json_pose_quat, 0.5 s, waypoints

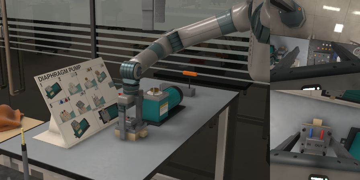R 571 -47 17, 0 0 -100, -28 -96 0, 116. L 377 461 532, 0 0 -100, 0 100 0, 128. Base. Camera 198 1347 640, 24 -93 -30, -97 -25 0
{"right": {"position": [0.571, -0.047, 0.017], "rotation": [0.002, 0.990, -0.140, 0.002], "gripper": 0.116}, "left": {"position": [0.377, 0.461, 0.532], "rotation": [0.001, 0.000, -1.000, 0.001], "gripper": 0.128}, "base": [0.000, 0.000, 0.000]}

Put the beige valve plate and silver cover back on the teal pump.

{"right": {"position": [0.571, -0.047, 0.028], "rotation": [-0.002, 0.990, -0.140, -0.001], "gripper": 0.086}, "left": {"rotation": [0.001, 0.000, -1.000, 0.000]}}
